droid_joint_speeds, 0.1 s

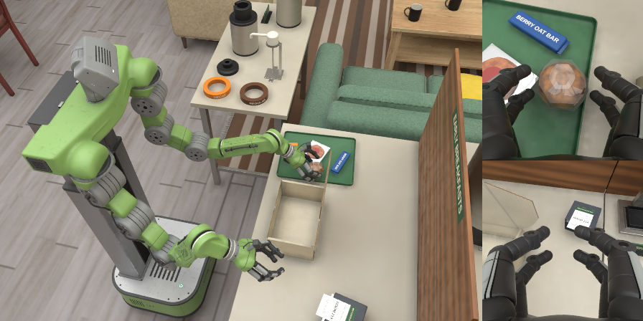R joints 17 30 1 119 66 -123 119, 650 -269 262, 80 17 -58, 21 -98 0, 30, tips 18 -23 147, 18 22 146, -18 22 146, -18 -23 146. L joints 6 0 43 65 15 -76 120, 694 289 48, 68 17 -71, 25 -97 0, 79, tips 18 47 146, 18 -48 147, -18 -48 147, -18 47 146. Torso joints 603. Base. Camera 771 -825 1477, -21 59 -78, 97 25 -7

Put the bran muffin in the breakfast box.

[0.00, 0.00, 0.00, 0.00, 0.00, 0.00, 0.00, 0.76, 0.000, 0.000, 0.000, 0.000, 0.000, 0.000, 0.000, 0.000, 0.000, 0.000, 0.000, 0.000, 0.00, 0.00, 0.00, 0.00, 0.00, 0.00, 0.00, 0.54, 0.000, 0.000, 0.000, 0.000, 0.018, 0.000, 0.000, 0.018, 0.000, 0.000, -0.022, 0.000, 0.000, 0.000, 0.000, 0.00]
